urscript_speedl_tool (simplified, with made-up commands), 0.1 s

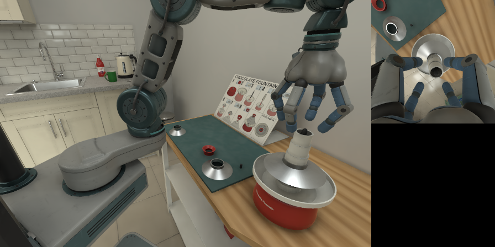R 280 182 380, 5 100 -1, 57 -3 -82, 71, tips 0 -45 157, 45 0 157, 0 45 157, -45 0 157. Base. Camera 468, -1 44 90, 100 3 0

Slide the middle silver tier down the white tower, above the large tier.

speedl(in_tool([-0.038, -0.160, -0.020, -0.44, 0.37, -0.31]), a=5)
rq_move(142)
set_thumb([0.000, 0.000, 0.000])
set_index([0.000, 0.000, 0.000])
set_middle([0.000, 0.000, 0.000])
set_ring([0.000, 0.000, 0.000])
set_base([0.000, 0.000, 0.00])
